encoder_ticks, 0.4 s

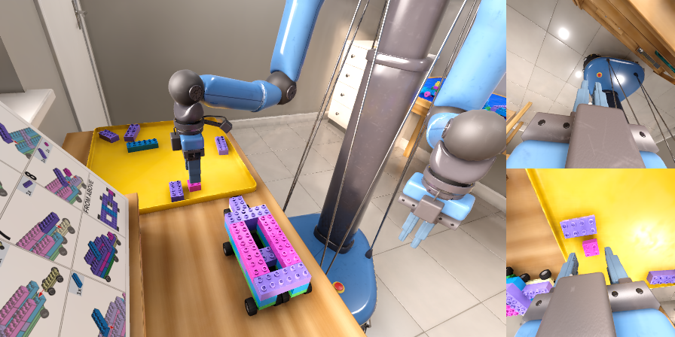R joints 2 5 101 0 -106 23, 466 -228 60, 0 0 -100, -41 -91 0, 52. L joints 12 -21 132 0 -111 -12, 291 260 94, 0 0 -100, 0 -100 0, 12. Torso joints 664. Base. Camera 773 262 472, -61 -55 -57, -70 71 7
2069,2108,3198,2048,841,2305,52,2185,1813,3551,2051,780,1911,12,664,0,0,2048

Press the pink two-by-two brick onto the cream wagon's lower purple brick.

2068,2104,3187,2047,855,2294,52,2184,1815,3550,2049,779,1911,12,664,0,0,2048
